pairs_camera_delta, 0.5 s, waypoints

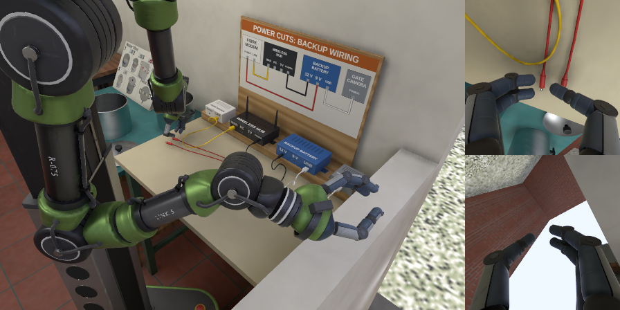R 236 80 572, 95 -11 30, -21 -92 33, 22, tips 0 -20 146, 12 19 147, -12 19 147. L -251 -90 1482, 3 74 67, -48 60 -64, 20, tips 0 19 130, 12 -18 130, -12 -18 130. Base. Camera 865, 2 -80 -61

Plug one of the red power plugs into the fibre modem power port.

R: position x=+0 y=+1 z=-1 rotation rx=+0.1 ry=+0.0 rz=+0.0 grip=-1 thumb thumb_x=+0 thumb_y=+0 thumb_z=+0 index index_x=+0 index_y=-1 index_z=+0 middle middle_x=+0 middle_y=-1 middle_z=+0 | L: position x=-2 y=+29 z=+27 rotation rx=-1.8 ry=-1.0 rz=+0.4 grip=+1 thumb thumb_x=+0 thumb_y=+0 thumb_z=+0 index index_x=+0 index_y=+0 index_z=+0 middle middle_x=+0 middle_y=+0 middle_z=+0 | base forward=+0 left=+0 turn_left=+0.0
